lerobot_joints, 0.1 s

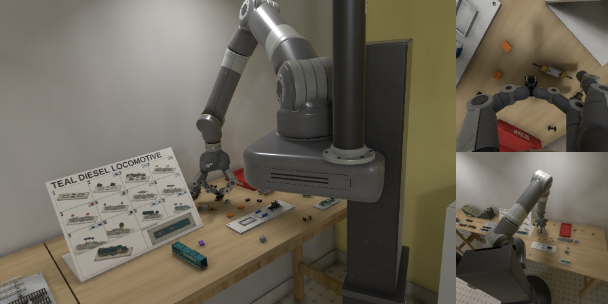R joints 53 57 26 106 -59 33 -14, 495 -268 59, 1 -1 -100, 97 24 1, 4, tips 0 -16 158, 30 94 176, 0 11 160, -30 94 176. Torso joints 963. Base. Camera -180 792 596, 48 -83 -29, -87 -48 -9
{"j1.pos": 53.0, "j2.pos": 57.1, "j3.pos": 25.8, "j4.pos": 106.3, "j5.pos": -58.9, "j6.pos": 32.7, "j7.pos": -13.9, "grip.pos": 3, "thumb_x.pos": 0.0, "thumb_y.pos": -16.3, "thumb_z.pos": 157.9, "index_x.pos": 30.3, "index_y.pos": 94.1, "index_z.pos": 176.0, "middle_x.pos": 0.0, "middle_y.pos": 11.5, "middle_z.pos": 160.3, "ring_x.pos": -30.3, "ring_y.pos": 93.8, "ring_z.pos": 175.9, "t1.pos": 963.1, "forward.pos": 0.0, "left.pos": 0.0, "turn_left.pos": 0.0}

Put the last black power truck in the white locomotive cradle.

{"j1.pos": 49.1, "j2.pos": 52.1, "j3.pos": 18.6, "j4.pos": 117.5, "j5.pos": -57.2, "j6.pos": 21.5, "j7.pos": 7.4, "grip.pos": 0, "thumb_x.pos": 0.0, "thumb_y.pos": -9.6, "thumb_z.pos": 154.2, "index_x.pos": 30.3, "index_y.pos": 94.1, "index_z.pos": 175.9, "middle_x.pos": 0.0, "middle_y.pos": 0.7, "middle_z.pos": 154.4, "ring_x.pos": -30.3, "ring_y.pos": 93.9, "ring_z.pos": 175.8, "t1.pos": 963.1, "forward.pos": 0.2, "left.pos": 0.0, "turn_left.pos": 0.0}
